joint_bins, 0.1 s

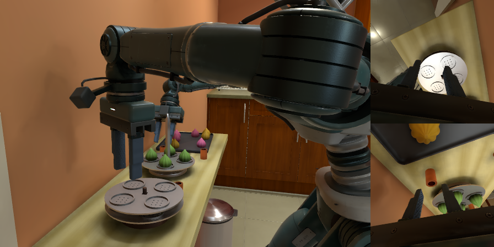R joints 83 45 -91 91 -74 63 -47, 506 -124 918, 2 50 -87, -100 3 -1, 38. L joints 110 73 -102 110 -83 93 -88, 408 358 1004, 2 0 -100, 82 -57 2, 46. Torso joints 380. Base. Camera 188 800 1188, 24 -95 -21, -97 -25 1

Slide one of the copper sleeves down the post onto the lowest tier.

125 128 127 127 127 126 127 89 128 128 128 128 128 128 128 107 128 128 128 128
